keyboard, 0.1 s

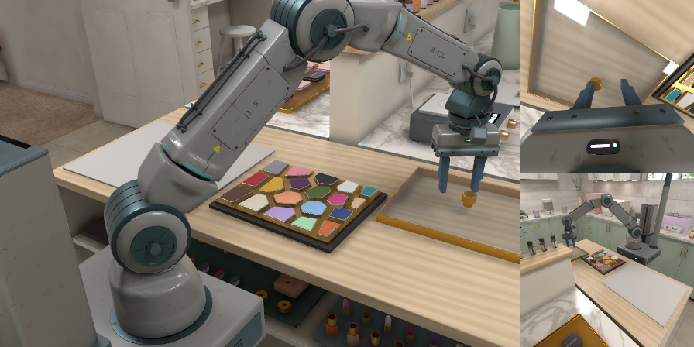R 356 535 911, 0 100 0, -100 0 5, 50. Camera 609, -3 47 88, 100 5 0

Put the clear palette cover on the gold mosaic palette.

> d7 w2 e2
